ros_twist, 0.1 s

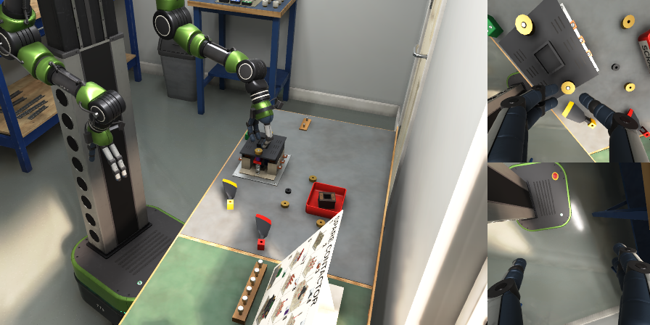R 175 -201 888, 4 -1 -100, 100 -5 4, 126, tips 0 -75 146, 12 74 147, -12 74 147. L 473 200 898, -4 2 -100, 93 -36 -5, 31, tips 0 24 146, 12 -24 147, -12 -24 146. Base. Camera 1188 -874 1732, -48 66 -58, 80 60 2

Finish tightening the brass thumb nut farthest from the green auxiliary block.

right_twist: {linear: {x: 0.000, y: 0.000, z: 0.000}, angular: {x: 0.00, y: 0.00, z: 0.00}}
right_gripper: {position: 0.126}
right_thumb: {thumb_x: 0.000, thumb_y: 0.000, thumb_z: 0.000}
right_index: {index_x: 0.000, index_y: 0.000, index_z: 0.000}
right_middle: {middle_x: 0.000, middle_y: 0.000, middle_z: 0.000}
left_twist: {linear: {x: 0.000, y: 0.000, z: -0.076}, angular: {x: 0.00, y: 0.00, z: 0.00}}
left_gripper: {position: 0.031}
left_thumb: {thumb_x: 0.000, thumb_y: 0.000, thumb_z: 0.000}
left_index: {index_x: 0.000, index_y: 0.000, index_z: 0.000}
left_middle: {middle_x: 0.000, middle_y: 0.000, middle_z: 0.000}
cmd_vel: {linear: {x: 0.000, y: 0.000}, angular: {z: 0.00}}
